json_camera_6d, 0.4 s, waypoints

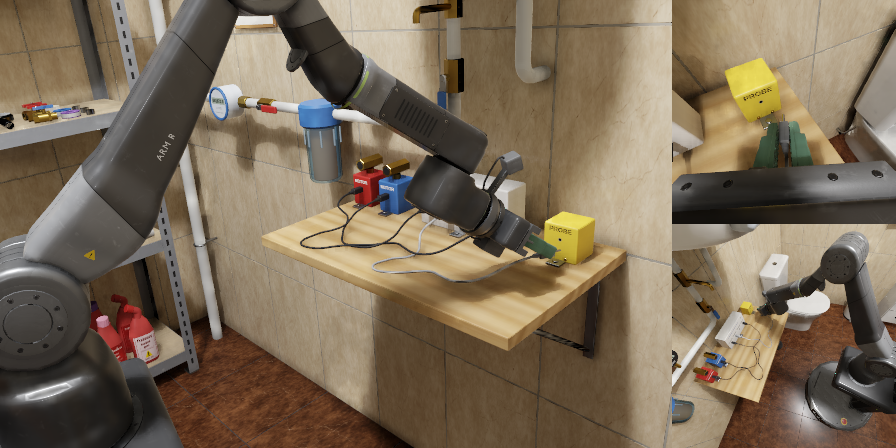R 324 37 908, 82 38 44, 32 33 -89, 12. Base. Camera 445, -8 -93 -37
{"arm": {"position": [0.324, 0.037, 0.908], "rotation": [0.478, -0.866, -0.149, 0.324, 0.332, -0.886], "gripper": 0.012}, "base": [0.000, 0.000, 0.000]}

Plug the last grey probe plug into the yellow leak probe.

{"arm": {"position": [0.331, 0.032, 0.918], "rotation": [0.403, -0.915, -0.018, 0.573, 0.267, -0.775], "gripper": 0.000}, "base": [0.000, 0.000, 0.000]}
